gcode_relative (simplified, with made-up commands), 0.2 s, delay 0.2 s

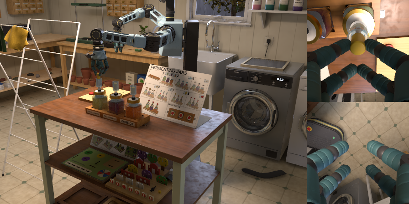R 475 -251 230, 0 0 -100, 39 -92 0, 22, tips 19 -19 131, 19 19 131, -19 19 131, -19 -19 131. L 441 535 242, -2 0 -100, 82 -57 -2, 14, tips 19 15 131, 19 -16 130, -19 -8 127, -19 6 127. Base. Camera 25 2218 678, 6 -94 -34, -100 -7 1

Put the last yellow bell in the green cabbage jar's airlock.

T1 G91 G1 X0.0 Y0.0 Z0.0 A0.0 B0.0 C0.0 S22.1
T2 G91 G1 X0.5 Y0.0 Z-4.4 A0.0 B0.0 C0.0 S0.4
